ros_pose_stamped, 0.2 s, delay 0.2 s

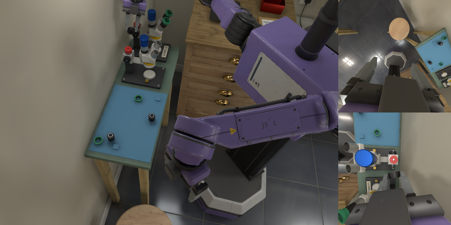R 341 -617 250, 28 13 -95, 84 -51 18, 32. L 575 113 405, 0 0 -100, 0 -100 0, 94. Camera 749 259 1012, -34 -44 -83, -85 53 6
right_pose: {position: {x: 0.3414, y: -0.6172, z: 0.2502}, orientation: {x: 0.855, y: 0.495, z: 0.154, w: 0.014}}
right_gripper: {position: 0.0317}
left_pose: {position: {x: 0.5754, y: 0.1129, z: 0.4051}, orientation: {x: -1.000, y: 0.000, z: 0.000, w: 0.000}}
left_gripper: {position: 0.0940}

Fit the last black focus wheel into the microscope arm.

right_pose: {position: {x: 0.3287, y: -0.6400, z: 0.1558}, orientation: {x: 0.893, y: 0.399, z: 0.194, w: -0.073}}
right_gripper: {position: 0.0000}
left_pose: {position: {x: 0.5757, y: 0.1132, z: 0.4049}, orientation: {x: -1.000, y: 0.000, z: 0.000, w: 0.000}}
